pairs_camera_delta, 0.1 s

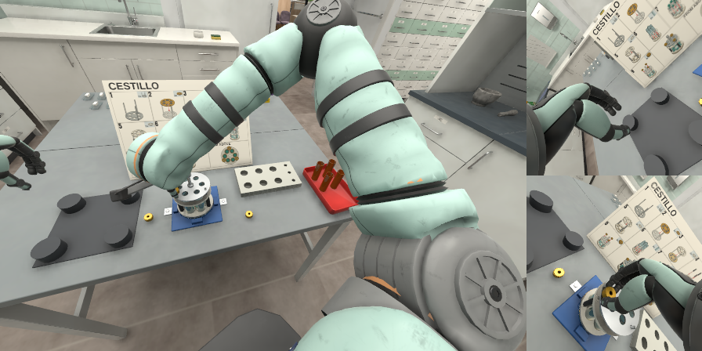R -225 37 465, -10 70 71, -42 -68 61, 15, tips 12 26 105, 20 53 105, 5 54 105. L -444 2 351, -9 69 71, 30 70 -65, 28, tips 13 -19 105, 20 -59 106, 5 -60 106. Base. Camera 496, 9 -69 -71

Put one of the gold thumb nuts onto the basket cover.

R: position x=-1 y=+1 z=+0 rotation rx=-2.3 ry=+17.1 rz=+16.7 grip=-15 thumb thumb_x=+1 thumb_y=+9 thumb_z=-3 index index_x=-1 index_y=-4 index_z=-1 middle middle_x=+0 middle_y=-4 middle_z=-1 | L: position x=+0 y=+0 z=+0 thumb thumb_x=+0 thumb_y=+0 thumb_z=+0 index index_x=+0 index_y=+0 index_z=+0 middle middle_x=+0 middle_y=+0 middle_z=+0
